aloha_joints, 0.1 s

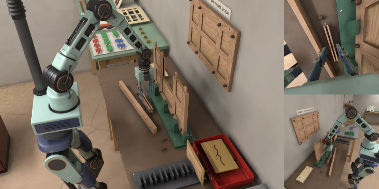R joints -32 43 -10 107 11 32 -83, 463 184 860, -1 -3 -100, 99 14 -1, 38. Torso joints 409. Base. Camera 199 -1180 1953, 14 77 -62, 98 -21 -5
[-0.559, 0.756, -0.179, 1.867, 0.190, 0.554, -1.449, 0.28, 0.409, 0.000, 0.000, 0.000]

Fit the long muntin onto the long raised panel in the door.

[-0.556, 0.760, -0.175, 1.871, 0.192, 0.542, -1.450, 0.28, 0.409, 0.000, 0.000, 0.000]
